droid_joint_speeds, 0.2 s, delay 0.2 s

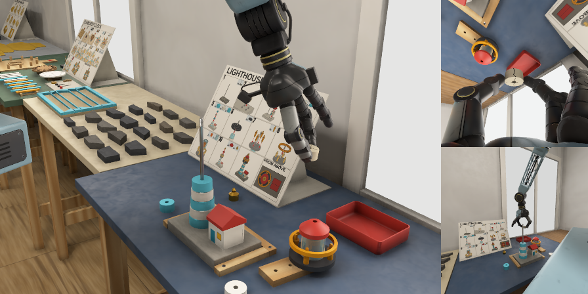R joints 59 35 29 113 -64 31 2, 584 -458 213, 14 -36 -92, 96 27 4, 36, tips 0 -32 176, 30 110 167, 0 28 178, -30 110 167. Torso joints 569. Camera -281 -840 576, 76 53 -37, 57 -82 0

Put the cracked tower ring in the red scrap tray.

[0.19, 0.49, 0.15, -0.47, 0.06, -0.03, -0.87, 0.86, 0.000, 0.000, 0.000, 0.000, 0.000, 0.000, 0.000, 0.000, 0.000, 0.000, 0.000, 0.000, 0.000]
